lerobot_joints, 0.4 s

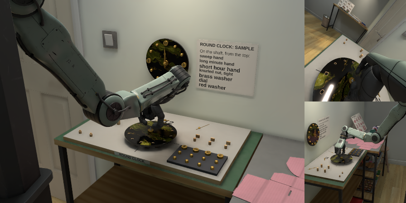R joints 31 27 71 38 -100 -90, 594 -172 917, 0 0 -100, 44 90 0, 15, tips 22 33 128, 23 80 130, 8 53 89, -14 48 80. Torso joints 768. Base. Camera -572 -467 1517, 90 22 -38, 23 -97 -2
{"j1.pos": 31.4, "j2.pos": 26.6, "j3.pos": 71.5, "j4.pos": 37.6, "j5.pos": -99.5, "j6.pos": -89.6, "grip.pos": 13, "thumb_x.pos": 22.3, "thumb_y.pos": 32.6, "thumb_z.pos": 128.5, "index_x.pos": 23.5, "index_y.pos": 80.1, "index_z.pos": 130.2, "middle_x.pos": 7.9, "middle_y.pos": 52.8, "middle_z.pos": 89.3, "ring_x.pos": -13.7, "ring_y.pos": 48.4, "ring_z.pos": 79.8, "t1.pos": 768.4, "forward.pos": 0.0, "left.pos": 0.0, "turn_left.pos": 0.0}

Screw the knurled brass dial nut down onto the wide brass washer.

{"j1.pos": 31.4, "j2.pos": 26.6, "j3.pos": 70.1, "j4.pos": 37.5, "j5.pos": -98.5, "j6.pos": -90.3, "grip.pos": 13, "thumb_x.pos": 22.2, "thumb_y.pos": 32.2, "thumb_z.pos": 128.7, "index_x.pos": 23.1, "index_y.pos": 80.8, "index_z.pos": 130.3, "middle_x.pos": 7.9, "middle_y.pos": 53.1, "middle_z.pos": 89.6, "ring_x.pos": -13.7, "ring_y.pos": 48.4, "ring_z.pos": 80.4, "t1.pos": 768.4, "forward.pos": 0.0, "left.pos": 0.0, "turn_left.pos": 0.0}
